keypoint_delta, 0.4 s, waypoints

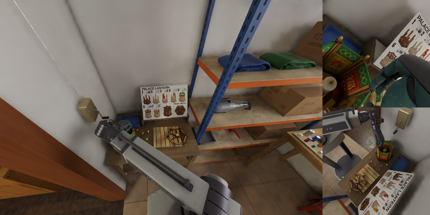R -243 645 421, 17 99 0, 19 -3 98, 22, tips 15 29 122, 24 66 123, 7 67 123, -8 32 79, -18 32 70. Base. Camera 880, 0 70 72, 100 0 0

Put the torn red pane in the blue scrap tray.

R450526464515498500492500510t500500500i500501500m500500500r500500500l500500501 B500500500
